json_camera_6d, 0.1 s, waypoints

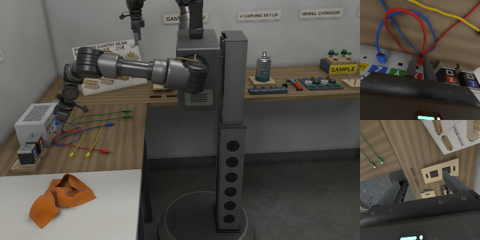R -242 -457 1928, 3 89 46, 2 -46 89, 110. L -551 46 1533, -37 84 40, 6 45 -89, 18. Base. Camera 1628, -3 -89 -45
{"right": {"position": [-0.242, -0.457, 1.928], "rotation": [-1.000, 0.016, 0.026, 0.016, -0.455, 0.890], "gripper": 0.110}, "left": {"position": [-0.551, 0.046, 1.533], "rotation": [0.928, 0.304, 0.216, 0.060, 0.451, -0.890], "gripper": 0.018}, "base": [0.000, 0.000, 0.000]}

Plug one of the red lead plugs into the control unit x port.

{"right": {"position": [-0.242, -0.457, 1.927], "rotation": [-1.000, 0.016, 0.026, 0.016, -0.455, 0.890], "gripper": 0.110}, "left": {"position": [-0.559, 0.050, 1.535], "rotation": [0.926, 0.308, 0.217, 0.058, 0.452, -0.890], "gripper": 0.000}, "base": [0.000, 0.000, 0.000]}
